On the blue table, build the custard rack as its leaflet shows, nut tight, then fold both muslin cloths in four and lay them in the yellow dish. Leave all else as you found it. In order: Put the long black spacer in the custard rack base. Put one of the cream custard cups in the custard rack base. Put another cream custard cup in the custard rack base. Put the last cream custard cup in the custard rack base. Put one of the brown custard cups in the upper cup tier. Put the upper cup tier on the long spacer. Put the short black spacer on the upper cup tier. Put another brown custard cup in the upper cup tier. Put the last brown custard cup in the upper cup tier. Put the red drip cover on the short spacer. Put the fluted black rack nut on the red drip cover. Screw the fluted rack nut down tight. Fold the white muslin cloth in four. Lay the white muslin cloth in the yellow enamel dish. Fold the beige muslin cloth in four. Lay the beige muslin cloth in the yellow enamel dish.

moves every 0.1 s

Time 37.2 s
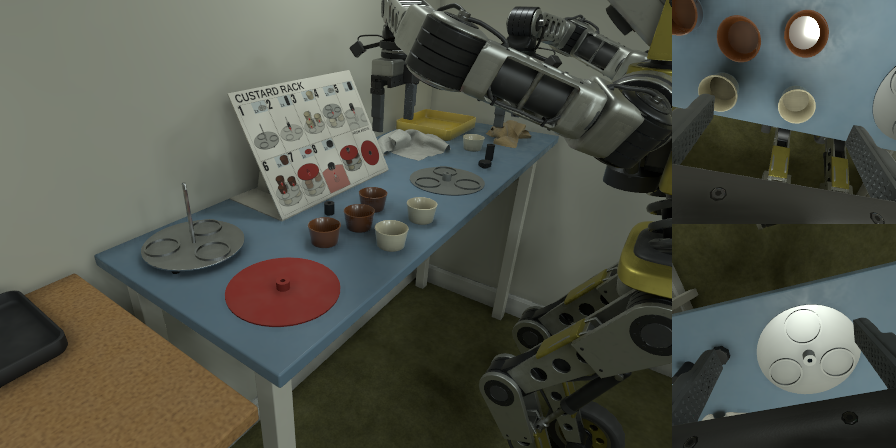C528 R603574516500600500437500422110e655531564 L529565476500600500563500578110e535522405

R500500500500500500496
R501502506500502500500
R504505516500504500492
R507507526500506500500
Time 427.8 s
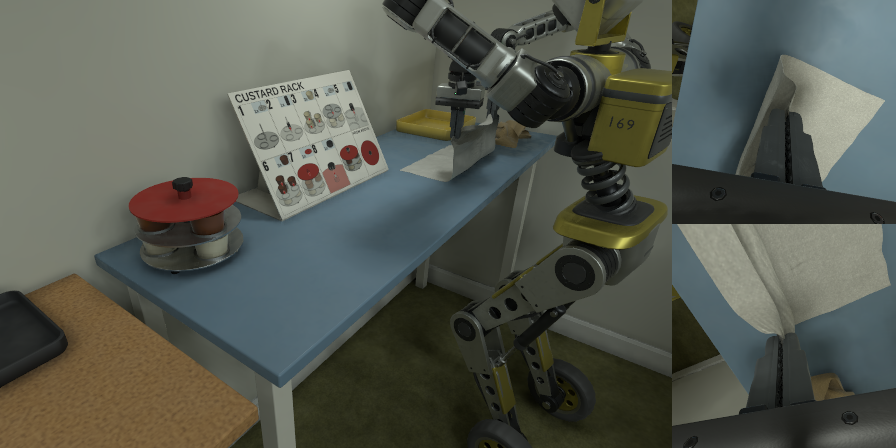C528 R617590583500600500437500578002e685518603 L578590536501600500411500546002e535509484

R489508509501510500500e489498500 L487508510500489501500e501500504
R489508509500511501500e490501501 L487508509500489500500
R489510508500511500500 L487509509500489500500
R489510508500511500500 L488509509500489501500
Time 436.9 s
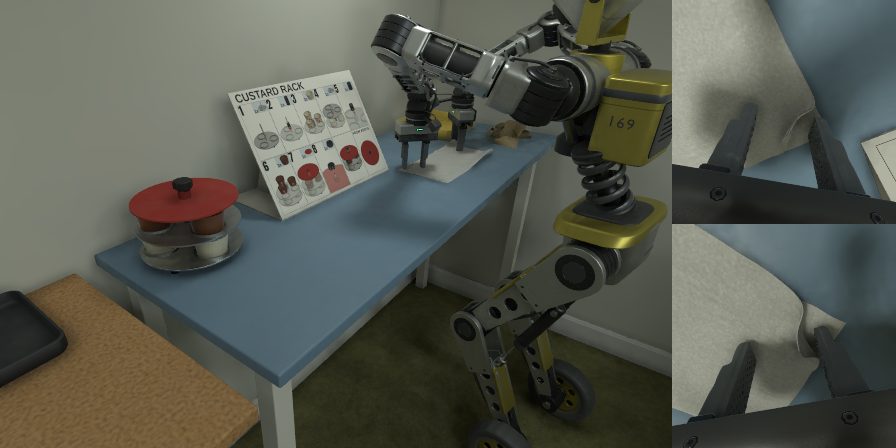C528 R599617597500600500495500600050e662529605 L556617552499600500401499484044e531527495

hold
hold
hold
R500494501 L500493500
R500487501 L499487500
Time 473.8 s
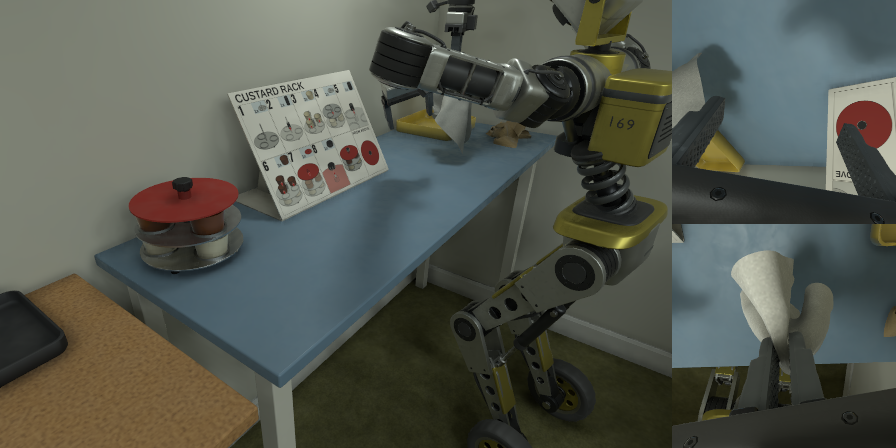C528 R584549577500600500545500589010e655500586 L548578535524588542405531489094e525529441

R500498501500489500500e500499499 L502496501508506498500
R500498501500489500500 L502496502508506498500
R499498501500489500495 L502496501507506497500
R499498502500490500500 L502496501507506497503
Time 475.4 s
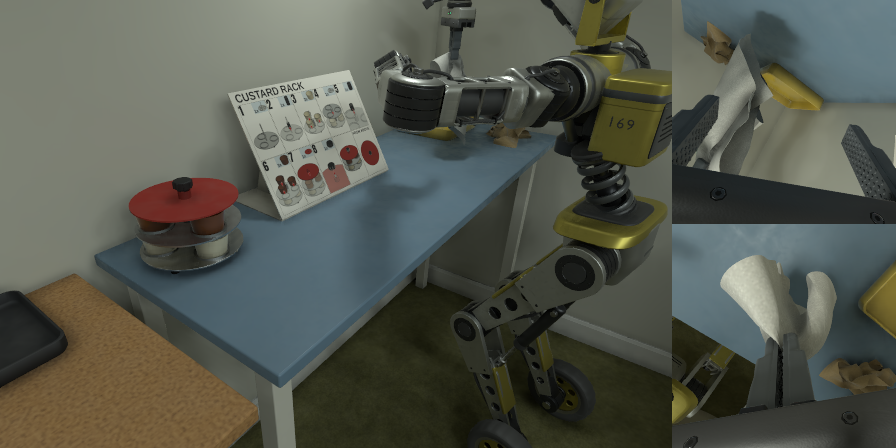C528 R583547579500600500481500598002e654504589 L552571538541555573409530529103e529543426

R500500501500489500500 L502496502510503500500
R500500500500489500500 L502496502509502500503
R500500500500489500500 L502495502509502500500
R500500501500489500500 L503495502510503500500
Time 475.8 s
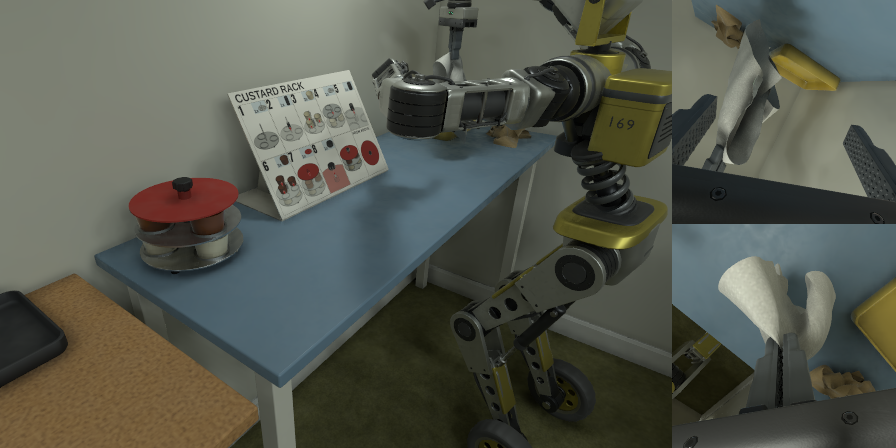C528 R583547580500600500463500593002e654505590 L553569539545542579411524537106e530545424

R500500501500489500500 L502496502510503500500
R500500501500489500500 L502496502510502500500
R500500501500489500500e500499499 L502495502510502500500
R500500501500489500500 L503495502510503500500
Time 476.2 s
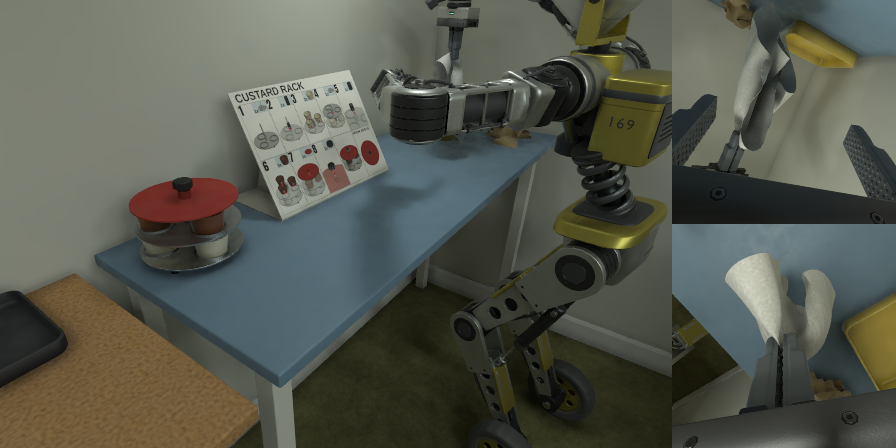C528 R583547580500600500449500586002e653506590 L554567540547531582412519543106e531547423

R500499500500489500500 L502496501510503500500
R500499501500489500500 L502496501509502501500
R500500501500490500500 L502495502509502501500
R499500501500490500500 L503495502510503500503
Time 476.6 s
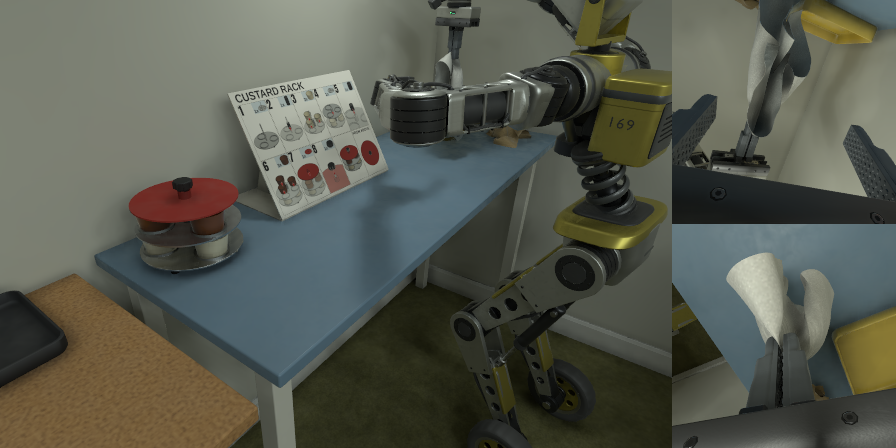C528 R583546580500600500434500575002e653506591 L555564541551518584414511549106e531548423

R499500501500489500500 L503496501510503500500
R500500500500489500500 L503496501510503500500
R500500501500490500500 L502496501509503500500
R500500501500491500500 L502496501508502501500
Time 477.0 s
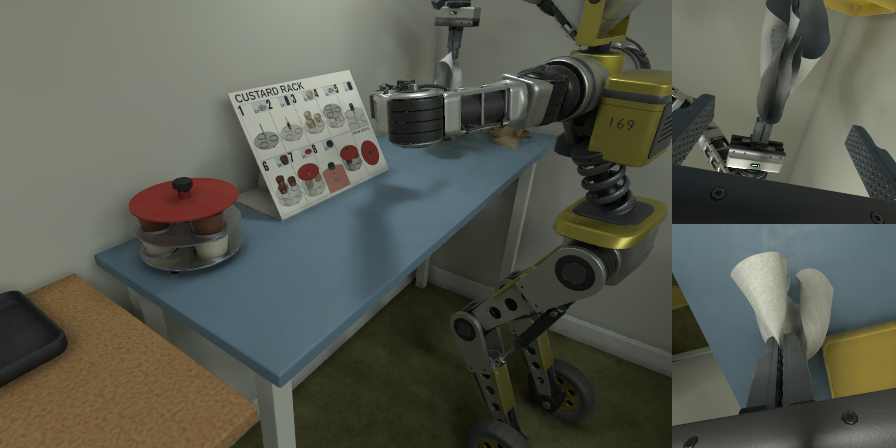C528 R583547581500600500423500564002e653507591 L556563541555505584416504554109e530549424

R500500500500494500500 L502497500506501501500
R500500500500496500500 L501498500504501500500
hold
R500500500500499500500
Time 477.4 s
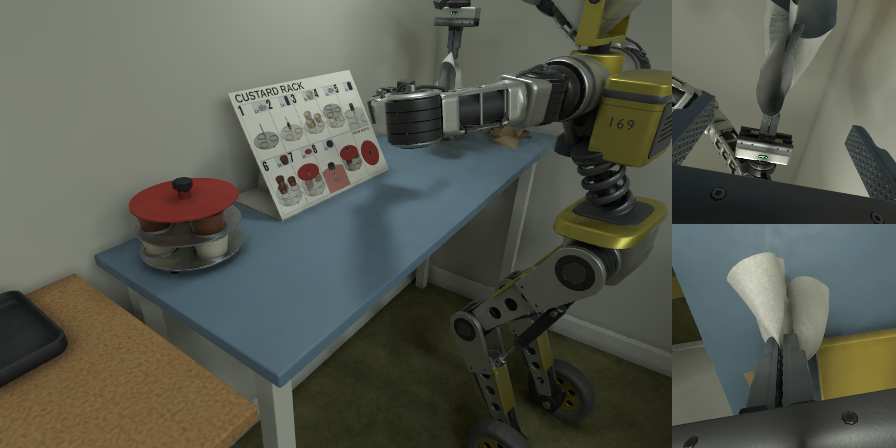C528 R583547581500600500419500558002e653508592 L556562541556500583417500556109e529549425

hold
R500500500
hold
hold
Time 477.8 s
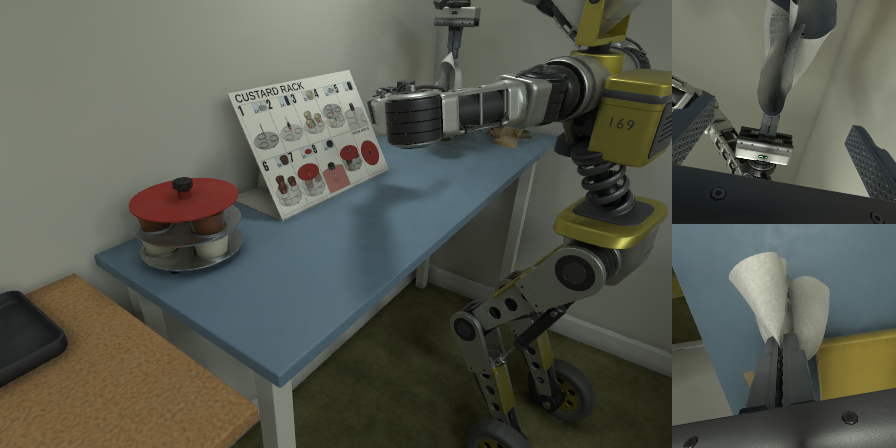C528 R583547581500600500419500558002e653508592 L556562541556500583417500556109e529549425

hold
hold
hold
hold
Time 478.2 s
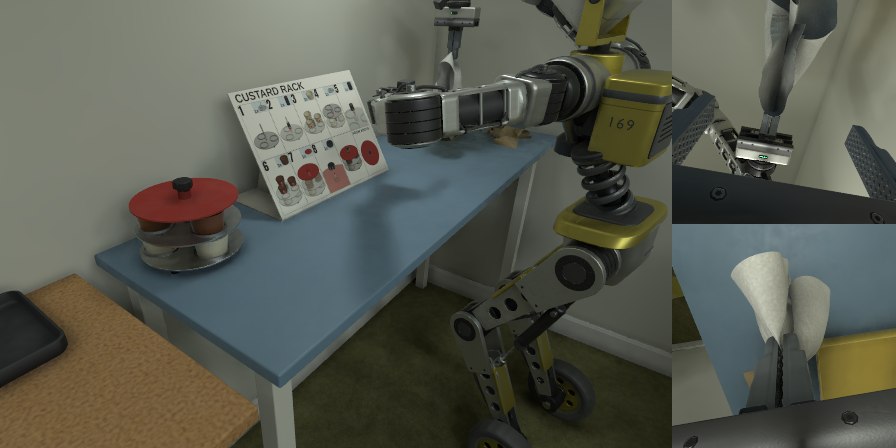C528 R583547581500600500419500558002e653508592 L556562541556500583417500556109e529549425

hold
hold
hold
hold
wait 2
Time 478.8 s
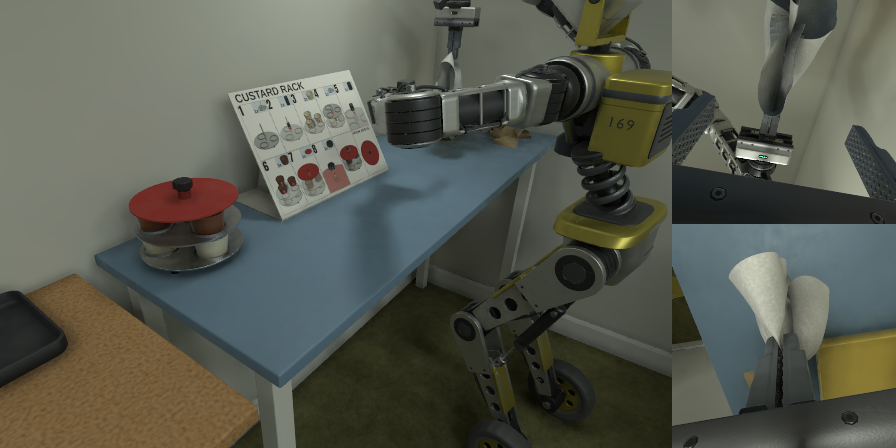C528 R583547581500600500419500558002e653508592 L556562541556500583417500556109e529549425

L503499505500500500496
L506498510500501500488
L508497515e491495516
L508496519500501500492e490495519
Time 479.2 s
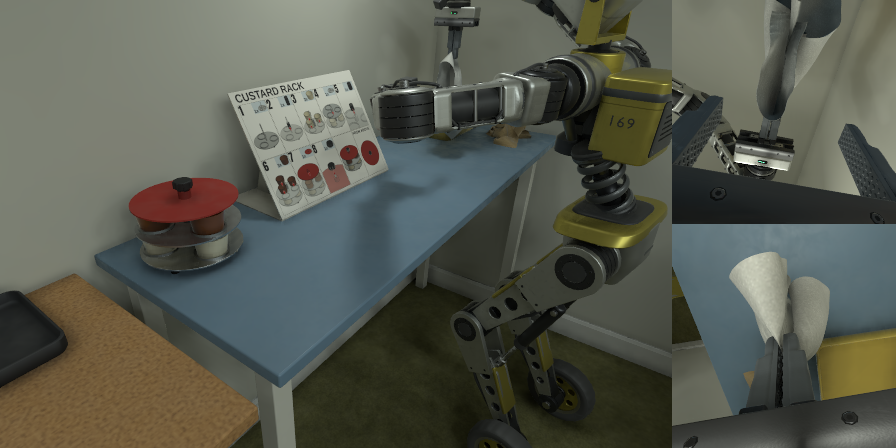C528 R583546581500600500419500558002e653507592 L559561545557500582418500557097e527548429

Re500500500 L509497520e490496521
L509497519500501500494
L508496517500501500500
L507497515500501500497
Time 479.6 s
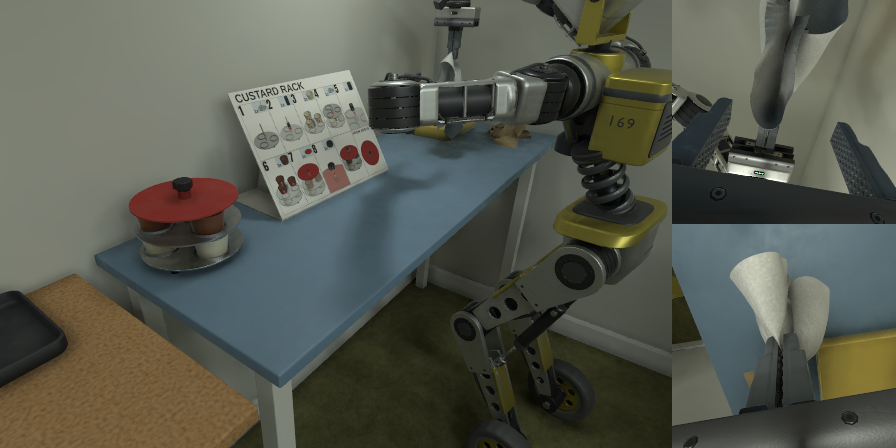C528 R583547581500600500419500558002e653508592 L563559555558500581419500558080e523547438

L505498511
L504499508
L502499504
hold
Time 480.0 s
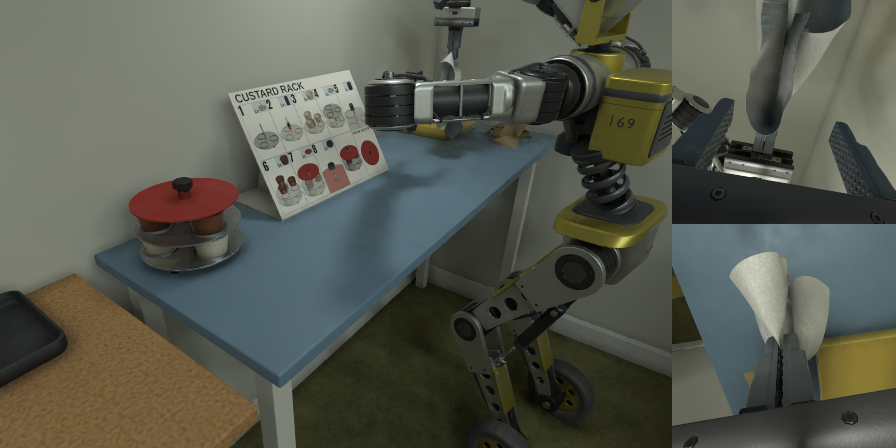C528 R583547581500600500419500558002e653507592 L564559558558500581419500558080e522547442

hold
hold
L503501502502500499500
L507503504504499497500
L509505506505498496500
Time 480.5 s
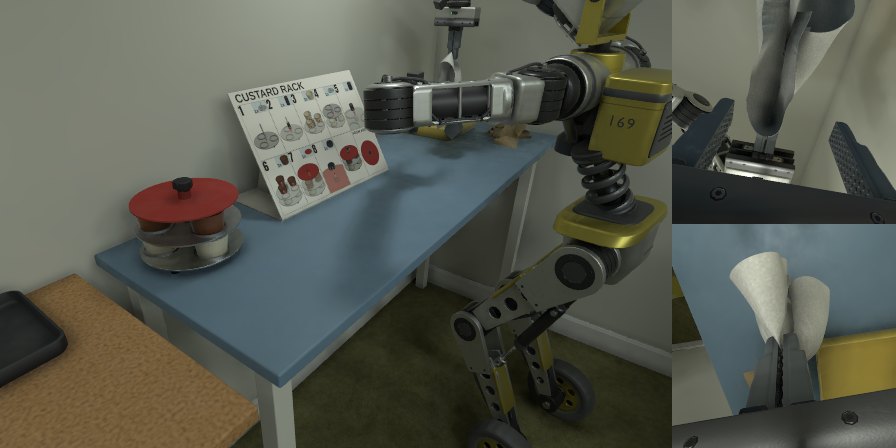C528 R583547581500600500419500558002e653508592 L566559558558497581419500558080e522550443

L510505507506498496500
L511505507506498496500
L511505508506497496500
L511504508507498496500
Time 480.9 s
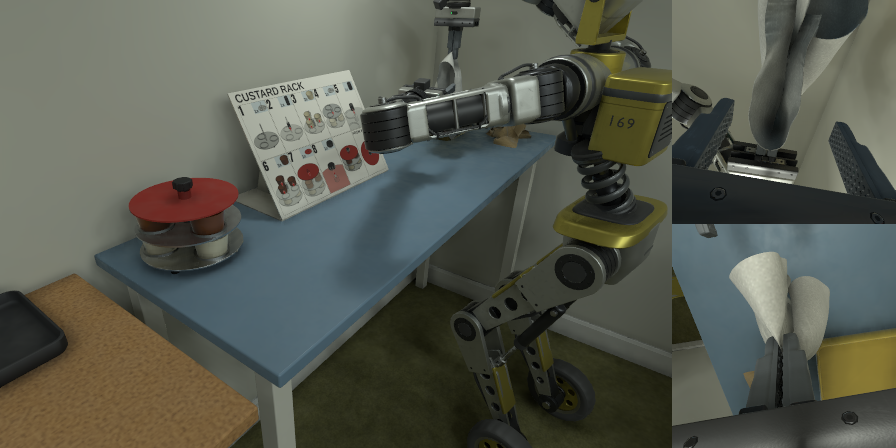C528 R583547581500600500419500558002e653508592 L570561561555487583417500555080e522560447

L510503509506498496500
L510502510505498496500e503523513
L511501512504498497500
L511498514504499498500
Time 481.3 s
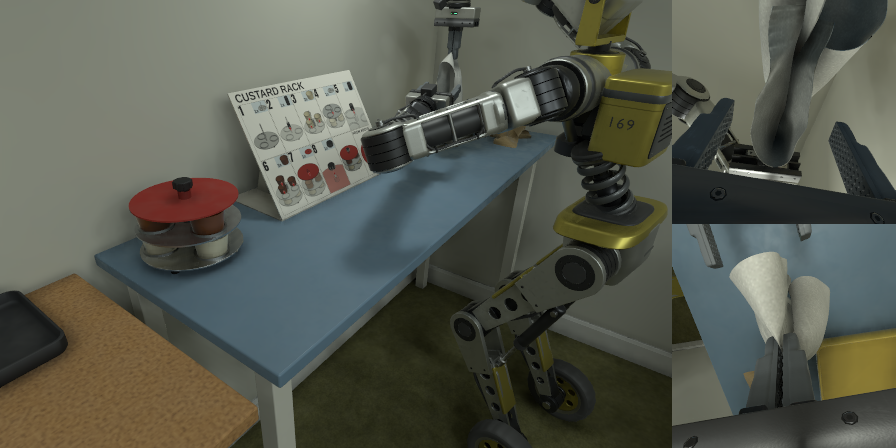C528 R583547581500600500419500558002e653508592 L575562566551476583415500553080e523571453

L510497514503499499500e506521516
L508497512502499499500e507520514
L507497510502499498500e506516512
L505497509e505512510
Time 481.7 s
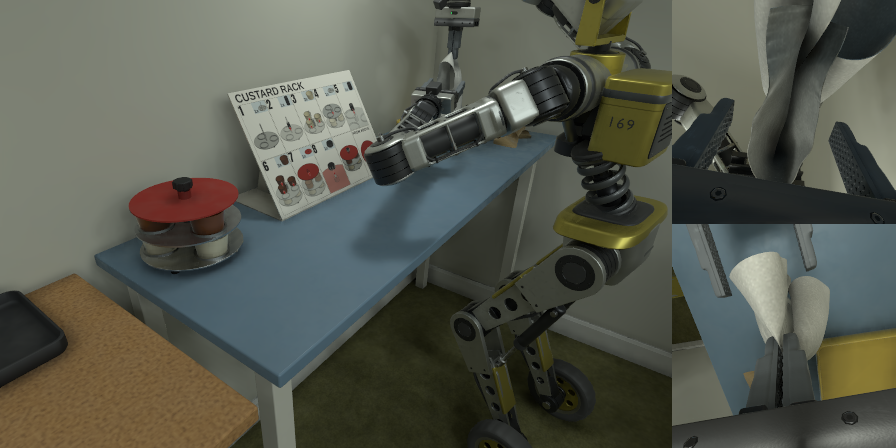C528 R583547581500600500419500558002e653508592 L579561572549472582414500552080e526579459

L503498506e504509507
L502500503501500500500
hold
hold
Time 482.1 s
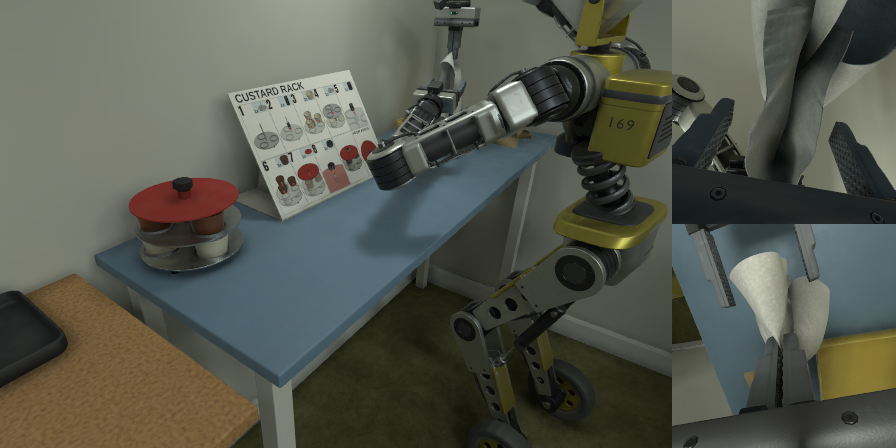C528 R583547581500600500419500558002e653508592 L580561573549470582414500551080e527582461

hold
L500500500500500500488
hold
hold
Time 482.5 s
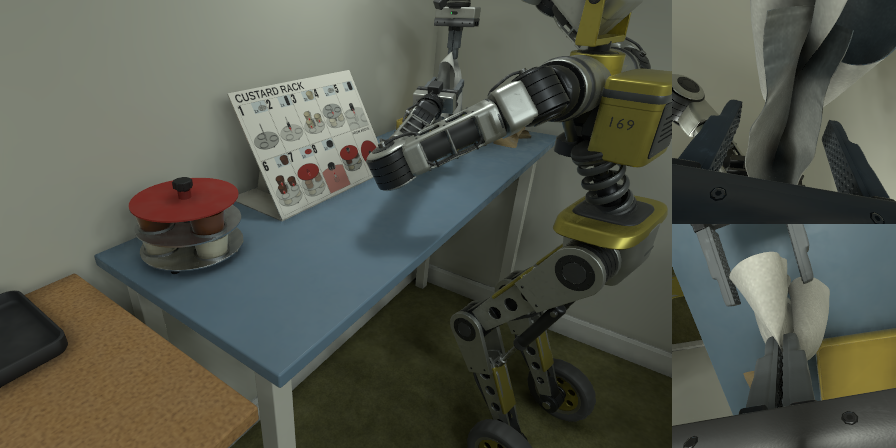C528 R583547581500600500419500558002e653508592 L580561573549470582414500551068e527582461

hold
L500500500500500500488
hold
L500500500500500500490
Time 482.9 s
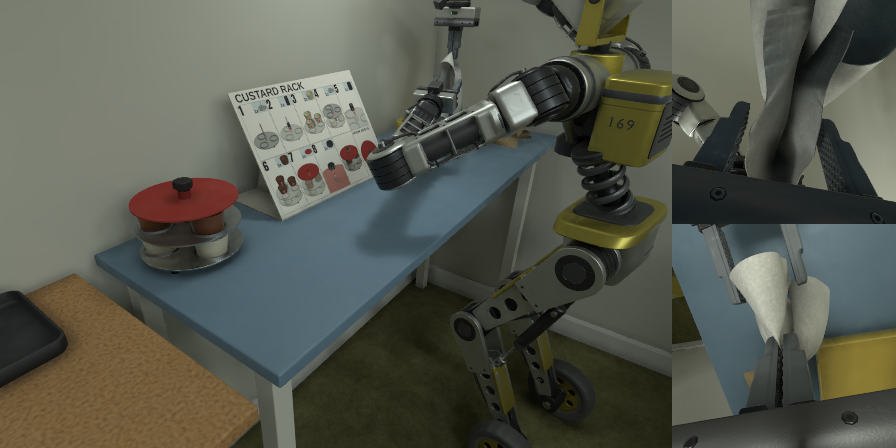C528 R583547581500600500419500558002e653508592 L580561573549470582414500551046e527582461

hold
L500500500500500500490
hold
hold
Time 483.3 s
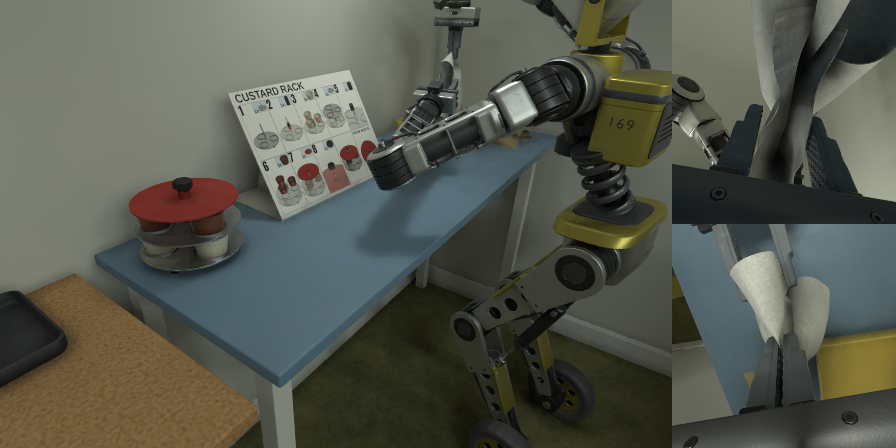C528 R583547581500600500419500558002e653508592 L580561573549470582414500551036e527582461

hold
L500500500500500500490
hold
hold
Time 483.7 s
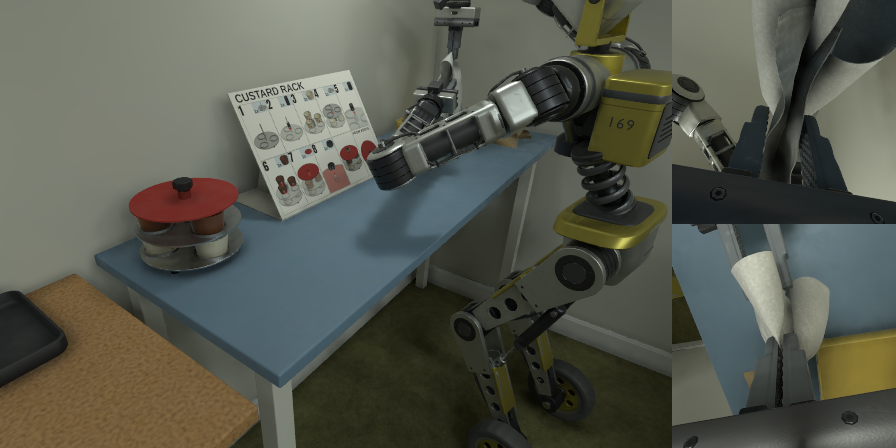C528 R583547581500600500419500558002e653508592 L580561573549470582414500551026e527582461

hold
L500500500500500500492
hold
L500500500500500500491
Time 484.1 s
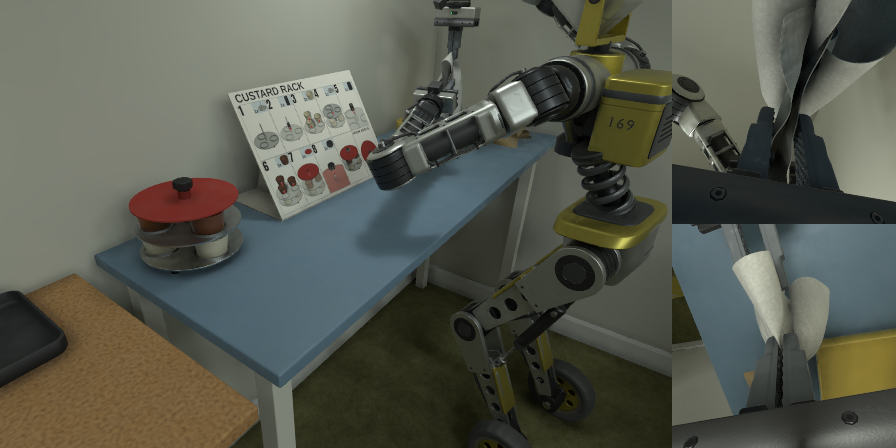C528 R583547581500600500419500558002e653508592 L580561573549470582414500551008e527582461

hold
hold
hold
L500500500500500500495
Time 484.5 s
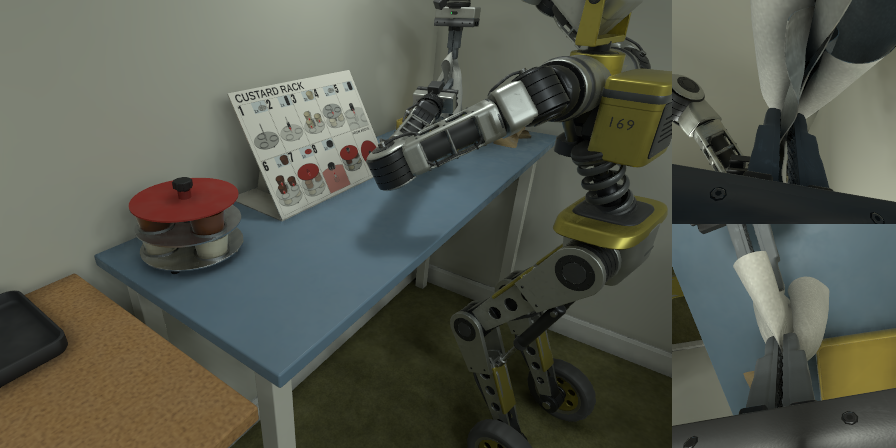C528 R583547581500600500419500558002e653508592 L580561573549470582414500551002e527582461

hold
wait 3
L500500500500500500490
hold
hold
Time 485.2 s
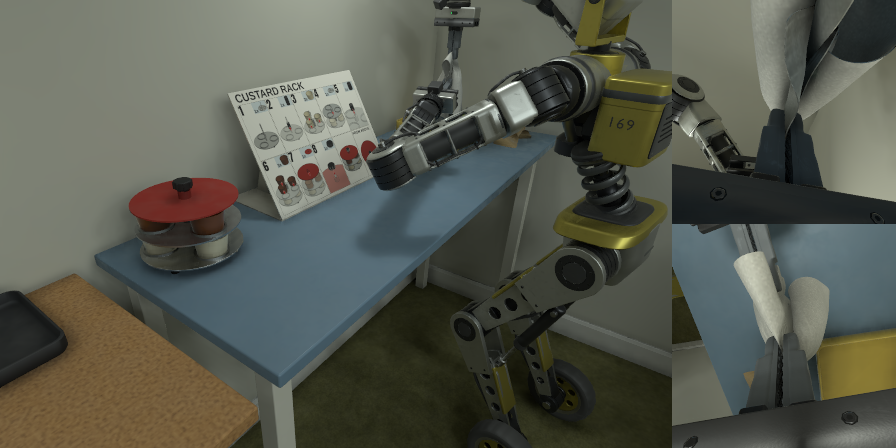C528 R583547581500600500419500558002e653508592 L580561573549470582414500551002e527582461

R501498502496500503500 L500496500495500502500
R503495504491500505500 L500491500491500505500
R504494505489500506500 L501490500489500507500
R503494505489500506500 L501491500489501506500
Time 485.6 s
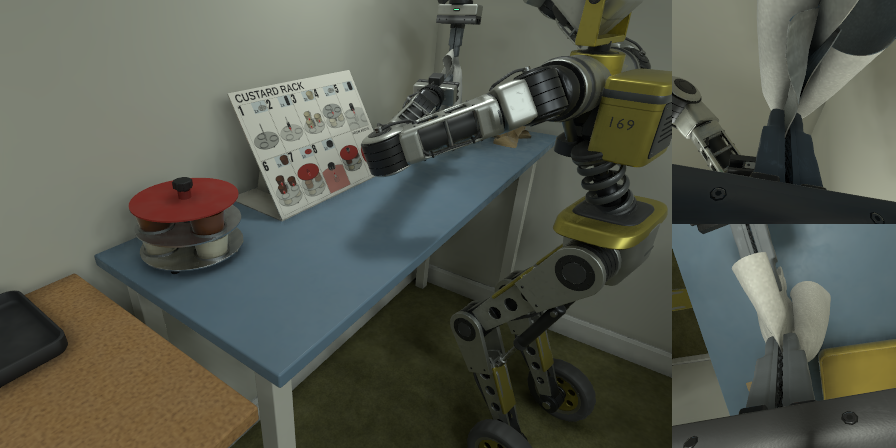C528 R584545582493599489419501558002e657510595 L581558573551483584414500551002e523573461

R502495505490500506500 L500491500489500506500
R502495504490500506500 L500491500490500506500
R503495504489500506500 L500491500490500506500
R502496504489499506500 L500490500489500506500
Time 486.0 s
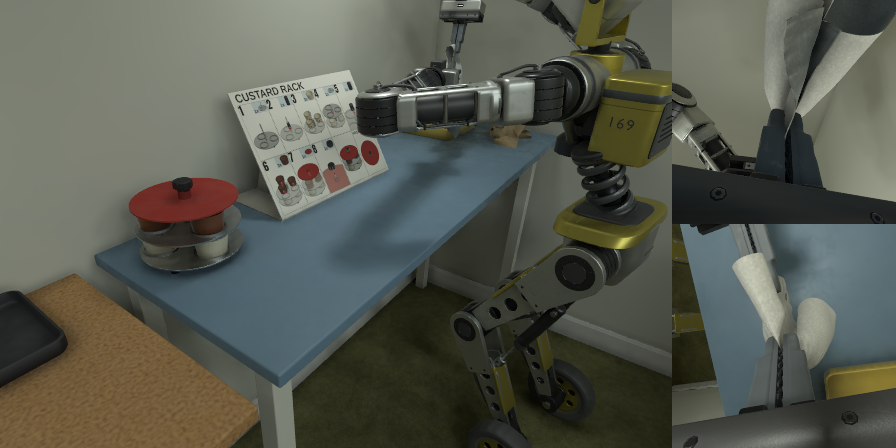C528 R585543584484595474419502558002e662515599 L580554573552501586414500552002e519552462

R502496504490499506500 L500490500489500507500
R502496503490500506500 L501490500490501507500
R502496503489500506500 L501490500490500506500
R502496503489500506500 L500490500489500506500
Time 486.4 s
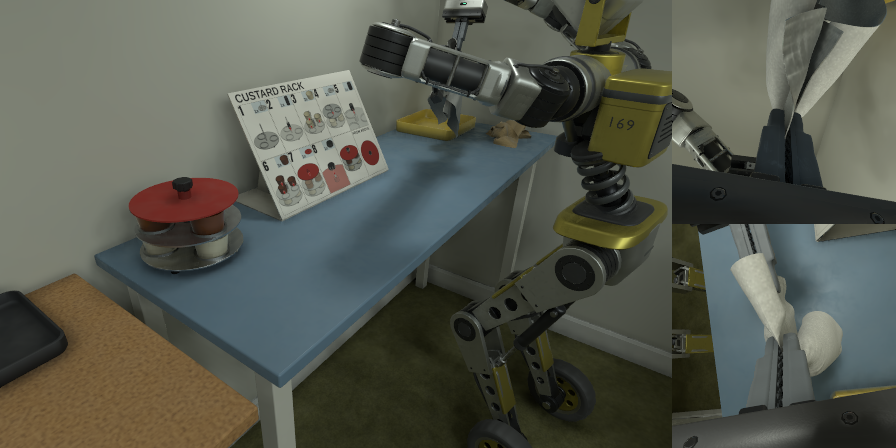C528 R586541586476588459418504557002e666520602 L581550573551519584414501552002e523524463

R502496503490500506500 L499490500489500507500
R502497503490500506500e510508505 L499490500490500507500
R501497502489500506500 L499490501490500507500e540449505
R501497502489500506500 L499490501490500507500e542457505
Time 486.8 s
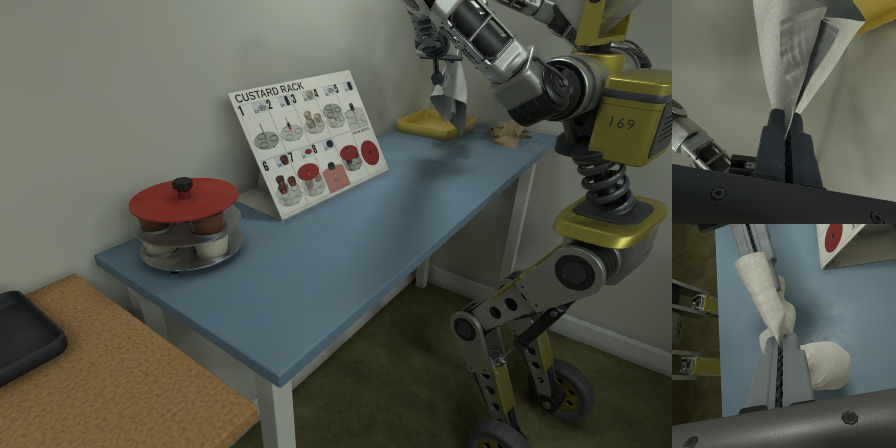C528 R587539587468578446418505557002e670524605 L580545573548537579415500552002e540497465

R501497502490500506500 L500490500489500506500e542464506
R501497501490500506500 L500491500490499506500e537472506
R501498500 L500495500494499504500
R500500500498500501500
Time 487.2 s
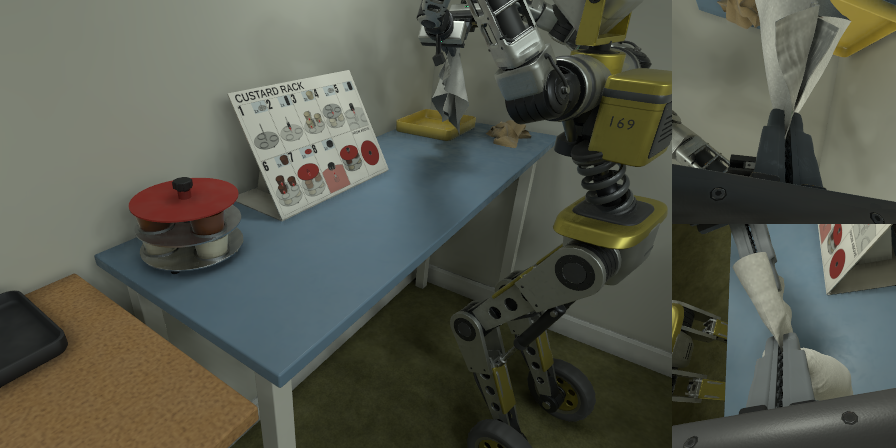C528 R587538588462567436417506556002e673528606 L580542573544551574414500551002e555485467

R499500500
hold
hold
hold
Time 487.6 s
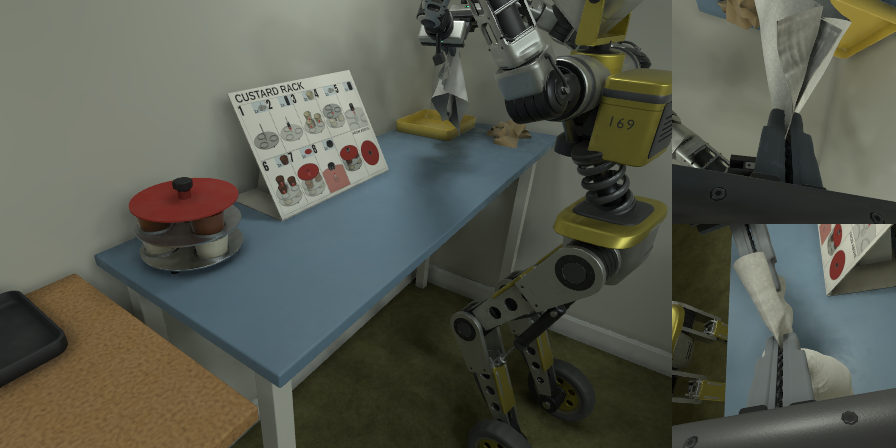C528 R587538588461567436417506556002e673529606 L580542573544551574414500551002e555485467

hold
hold
hold
hold
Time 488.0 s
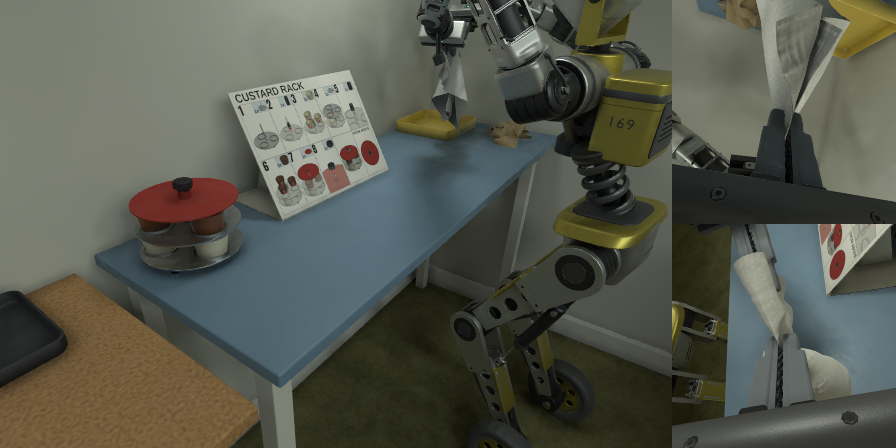C528 R587538588461567436417506556002e673529606 L580542573544551574414500551002e555485467

R500500500500500500518
hold
hold
hold
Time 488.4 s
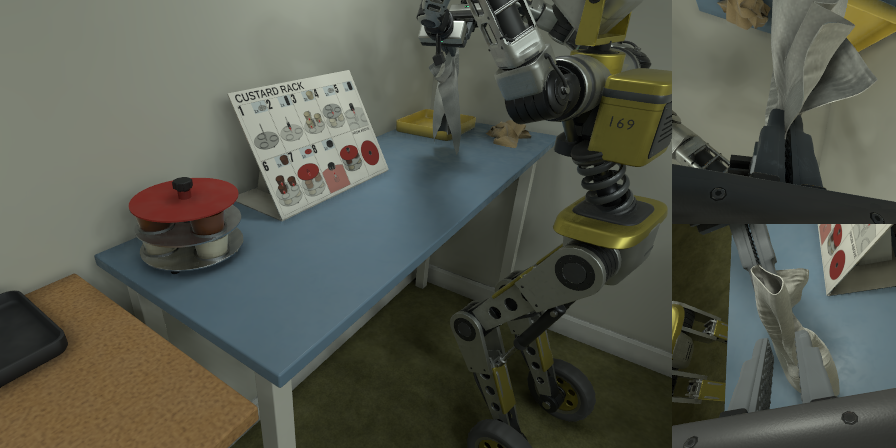C528 R587538588461567436417506556020e673529606 L580542573544551574414500551002e555485467

R501499501500500500520
R503496503
R504492507500500500515
R506489511
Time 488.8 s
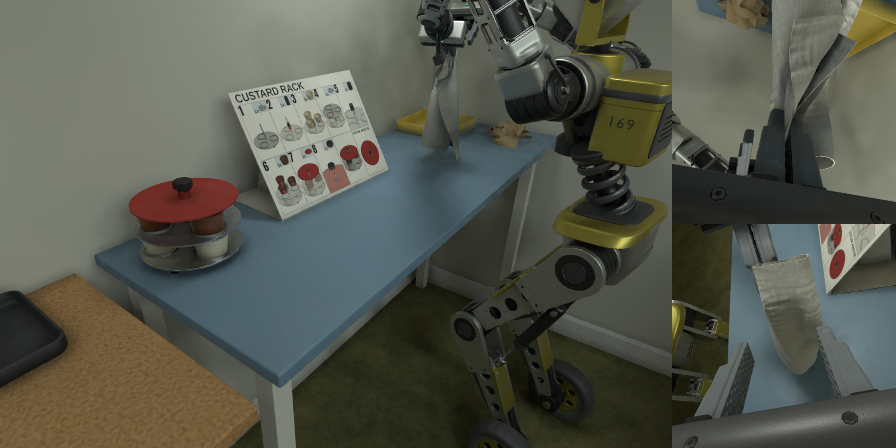C528 R588536589461567436417506556055e673528606 L580542573544551574414500551002e555485467

R507488511
R504492507
hold
hold
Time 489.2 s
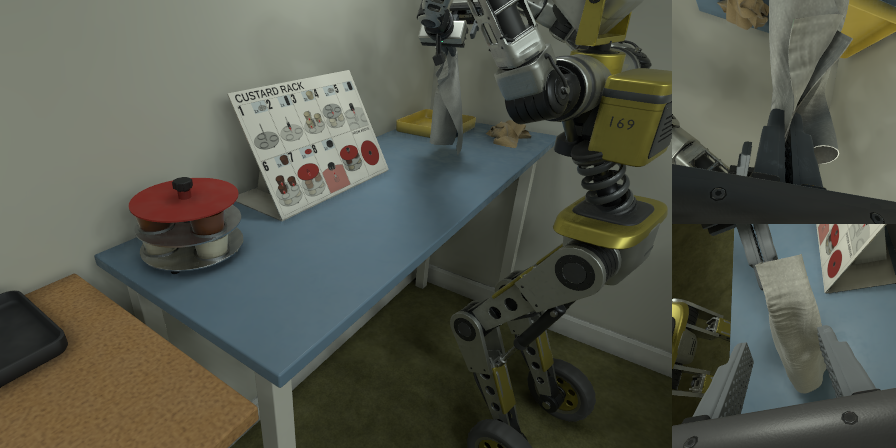C528 R590533592461567436417506556055e673527606 L580542573544551574414500551002e555485467

hold
hold
hold
R503500501501501500460 L500500500498500501540e503498502
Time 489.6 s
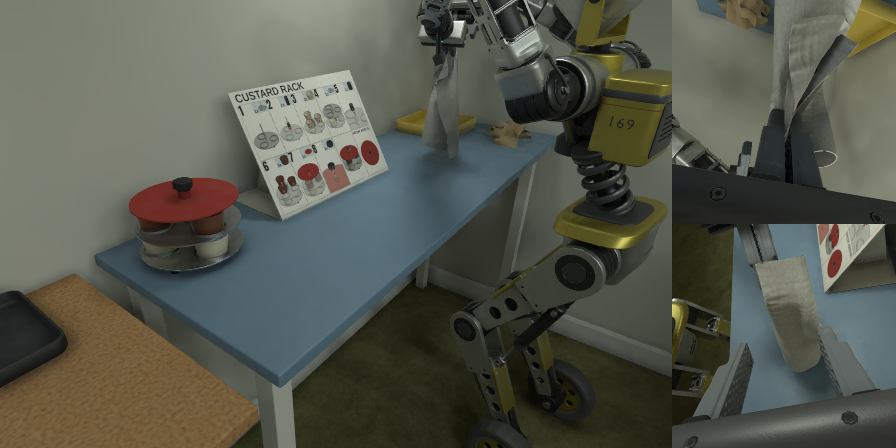C528 R590533592462567436417506556055e673527606 L580542573544551574414500551002e555485467

R505500503501503501466 L500500500495500503540e507496503
R507500504500505501500 L499500500493500504540e511494505
R509500505500506501514 L499501499491500505521e514493506
R509500505501506501500 L499501499491500505500e514493507
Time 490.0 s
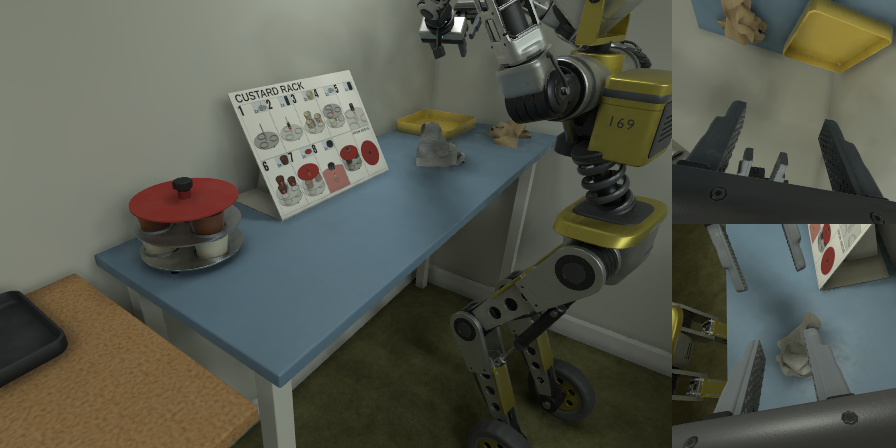C528 R593533594457567439421504561035e679527606 L580542573541561568414500551063e559483469

R509500505501507501513 L499501499491500505494e513494508
R509500505501507501500 L499501499491500506500e513495509
R509500505501506501514 L499500499491500506493
R509500504501506501500 L499500499491500505500e513496510
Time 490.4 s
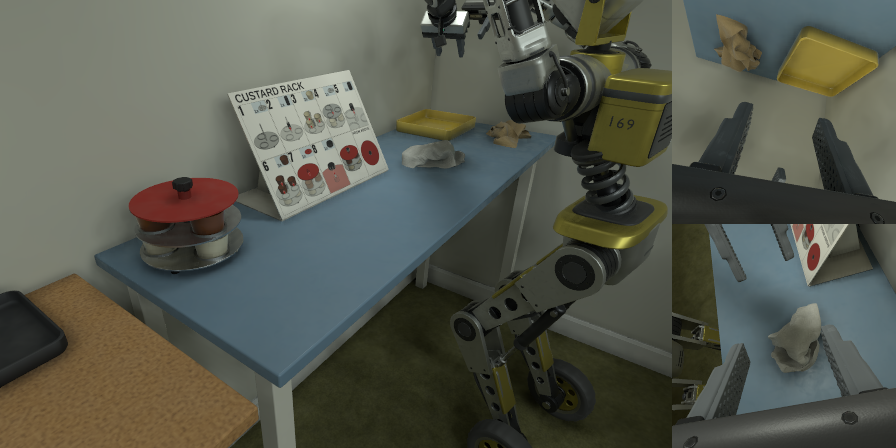C528 R597533596450567445428502569062e686528606 L579542573535573559414500551051e565480472

R509501504501506501509 L499501500491500505493
R509503504501506501500 L499501500491500505500e509499511
R511505504501506501500 L499500499491500505494e505501510
R511507503500505501500 L499500499491500505500e503501510
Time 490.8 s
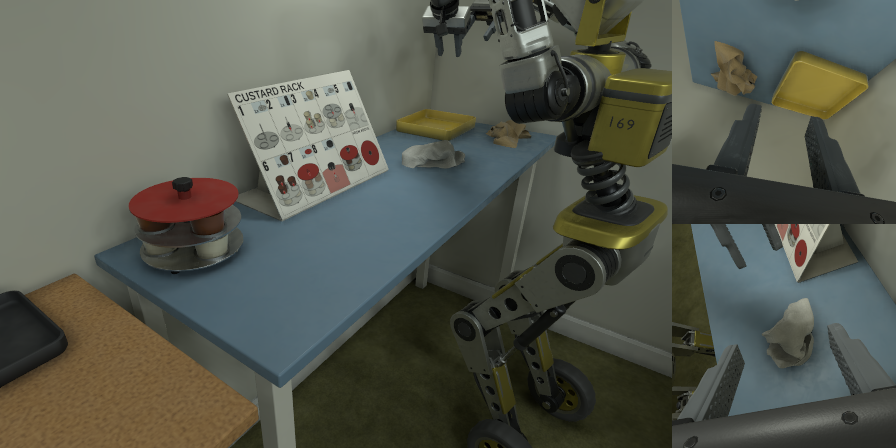C528 R601535598444567452435500576071e694530605 L579543573529583548414500551038e569480476

R512508502500505500500 L498500499491500506494e503501511
R512510501500505500500 L498500499491500506500
R511511500499504500504 L499500499491500505493e502503512
R511511500499504501500 L499500499491500505500e498504513
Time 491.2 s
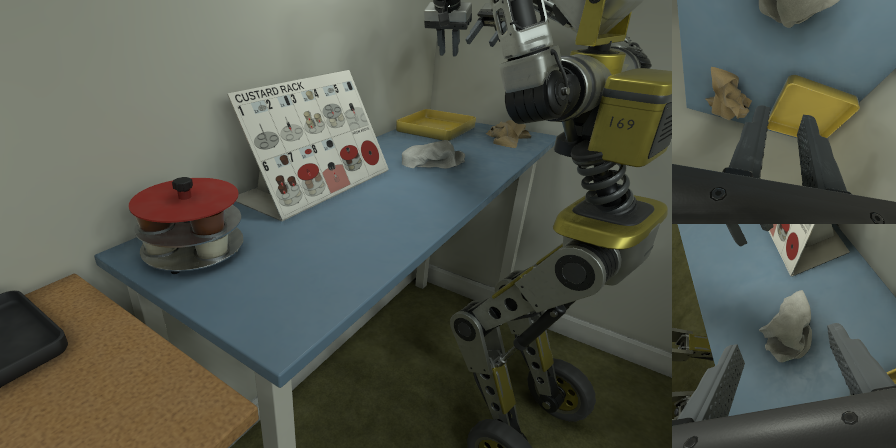C528 R607539598440566455440500580073e702533604 L578542572521591536414500551025e571480481

R511511500500504501503 L498500499491500505494e499504513
R512511500500504500500 L499500498491500505500e500504514
R511511500500504500500 L499499498491500506494e500505514
R511511500499504500500 L498499499491500506500
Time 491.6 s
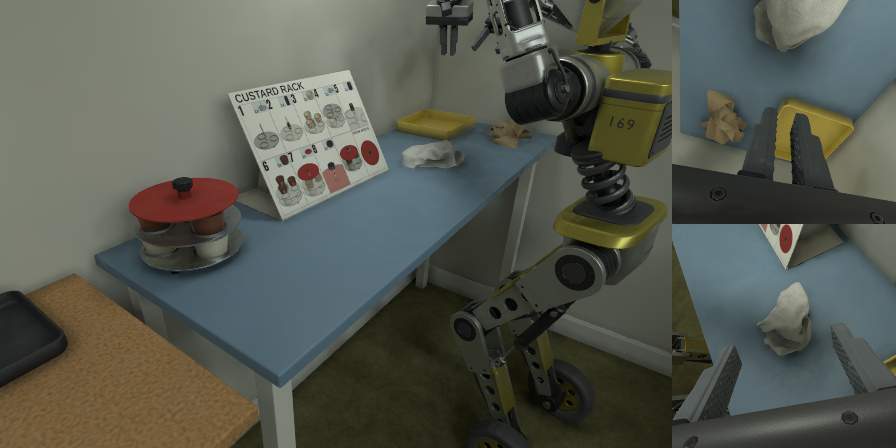C528 R611544598436566459446499584076e709537601 L578542571513597523414500551013e571482487

R511511500499505500503 L498499499491500505495e500506515
R511511500500505501500 L499500499491500505500e496508516
R511511500500504501500 L498500498491500505500
R510510500500504500500 L498499498492501505500e501507514
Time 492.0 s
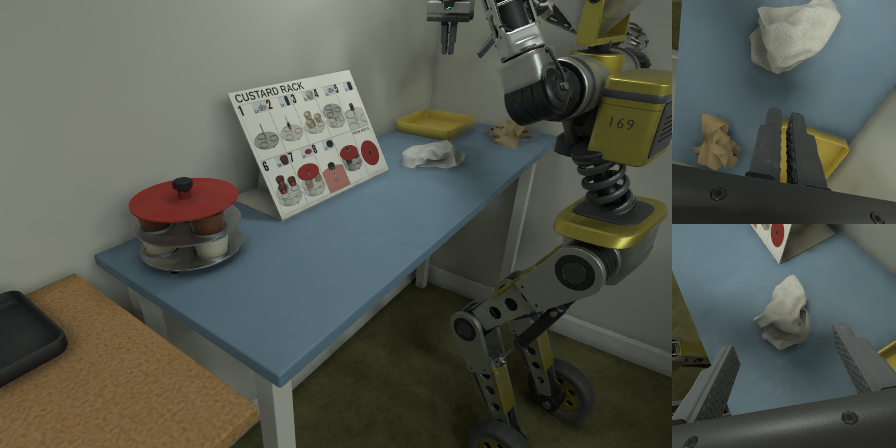C528 R616549598433565464452500588079e717540598 L577542571505599509414500551007e571485494

R509508500500503500500 L499499499493500504493
R506506500499502500500 L499500499494500503500e500505510
R505504500499502500500 L499500500496500502500
R502502500500501500500
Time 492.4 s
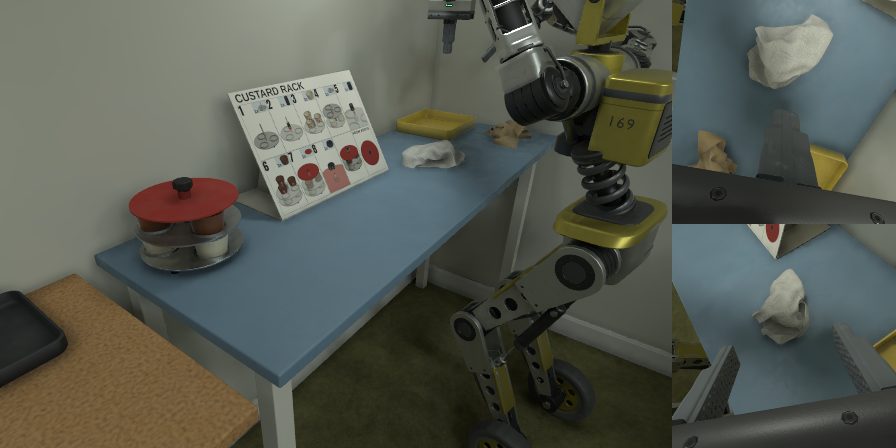C528 R619551598431564466456500590079e721542595 L576542570501600500414500551000e571487498

L500500500
hold
R500500500
hold
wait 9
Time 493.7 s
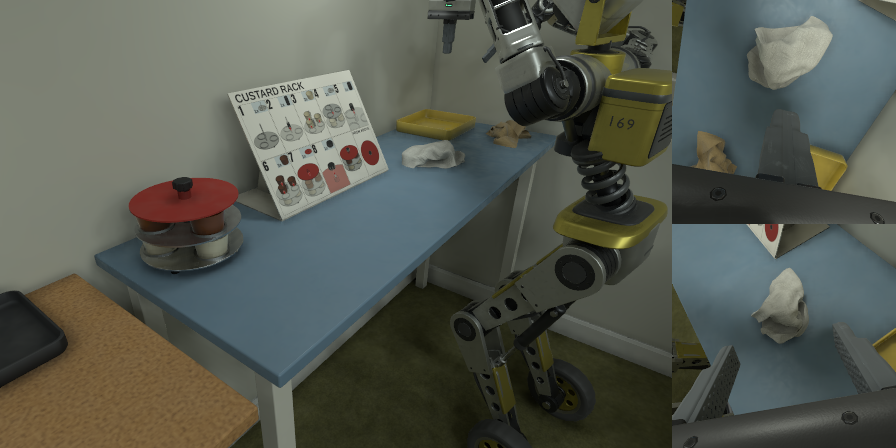C528 R619551598432565466456500590079e721542595 L576542570500600500414500551000e571487498

L501505498500496500510e494502499
L502512497500491500500e490504498
L502517496500487500500e489503498
L503520495500484500505e490502497
